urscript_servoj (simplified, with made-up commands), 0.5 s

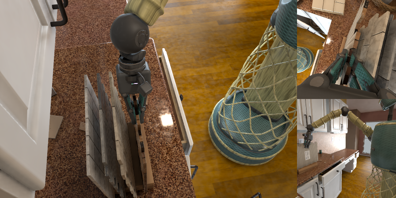R joints 133 9 7 76 4 -45 -57, 946 -211 290, 21 24 -95, 78 -62 2, 8. Torso joints 784. Camera 1184 54 870, -42 -39 -82, -68 74 0
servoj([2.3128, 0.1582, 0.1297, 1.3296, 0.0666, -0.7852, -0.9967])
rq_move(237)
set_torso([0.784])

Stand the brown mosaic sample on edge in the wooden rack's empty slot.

servoj([2.2916, 0.1531, 0.1317, 1.3245, 0.0645, -0.7706, -0.9956])
rq_move(255)
